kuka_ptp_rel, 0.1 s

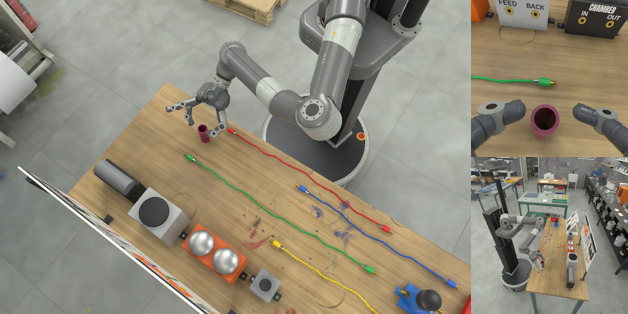R joints -38 96 -64 132 18 -115 -170, 577 -131 97, 75 14 -64, 24 -97 7, 55, tips 0 -40 163, 30 124 157, 0 38 166, -30 125 157. Torso joints 943. Base. Camera 824 460 1297, -21 -32 -92, -75 66 -7

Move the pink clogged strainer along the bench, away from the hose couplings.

PTP_REL {A1 -0.61, A2 2.03, A3 0.46, A4 -0.73, A5 1.89, A6 0.02, A7 1.12}
GRIP(55.9)
